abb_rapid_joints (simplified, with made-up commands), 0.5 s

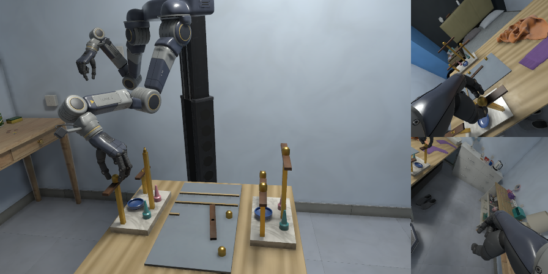R joints 83 36 -39 124 69 -116 -25, 332 -328 400, -1 -1 -100, 86 50 -1, 15, tips 15 26 124, 15 68 125, 6 43 74, -10 41 66, -21 39 59. L joints 18 42 6 51 -40 -105 105, 468 477 195, 0 0 -100, 70 -72 0, 28, tips 15 -25 124, 24 -68 125, 6 -69 126, -10 -40 66, -21 -39 60. Torso joints 740. Base. Camera 652 1322 605, -49 -80 -34, -84 54 -5
T_ROB_R: MoveAbsJ [82.9,36.4,-38.5,124.2,69.2,-115.5,-24.7], v10, fine, tool0;
T_ROB_R: g_MoveTo 14.9;
T_ROB_R: Set_thumb [14.6,25.8,124.5];
T_ROB_R: Set_index [15.3,68.0,125.3];
T_ROB_R: Set_middle [6.2,43.2,74.2];
T_ROB_R: Set_ring [-9.6,40.5,65.5];
T_ROB_R: Set_little [-21.0,39.1,59.2];
T_ROB_L: MoveAbsJ [18.3,42.4,6.2,51.4,-39.5,-105.1,105.0], v10, fine, tool0;
T_ROB_L: g_MoveTo 28.5;
T_ROB_L: Set_thumb [15.1,-25.2,124.4];
T_ROB_L: Set_index [24.0,-68.5,125.5];
T_ROB_L: Set_middle [5.8,-68.9,125.7];
T_ROB_L: Set_ring [-9.7,-40.1,65.6];
T_ROB_L: Set_little [-21.0,-38.8,60.0];
Set_torso [739.7];
Set_base [0.0,0.0,0.0];

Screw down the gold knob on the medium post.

T_ROB_R: g_MoveTo 15.0;
T_ROB_R: Set_index [15.2,67.6,125.3];
T_ROB_R: Set_middle [6.1,43.3,74.5];
T_ROB_R: Set_ring [-9.7,40.6,65.0];
T_ROB_R: Set_little [-21.5,39.1,58.6];
T_ROB_L: MoveAbsJ [18.3,43.8,6.9,49.1,-39.5,-106.0,107.8], v20, fine, tool0;
T_ROB_L: g_MoveTo 28.3;
T_ROB_L: Set_thumb [15.3,-25.4,124.5];
T_ROB_L: Set_index [23.6,-68.0,125.3];
T_ROB_L: Set_middle [5.8,-68.6,125.8];
T_ROB_L: Set_ring [-9.7,-39.8,65.0];
T_ROB_L: Set_little [-20.7,-38.7,60.0];
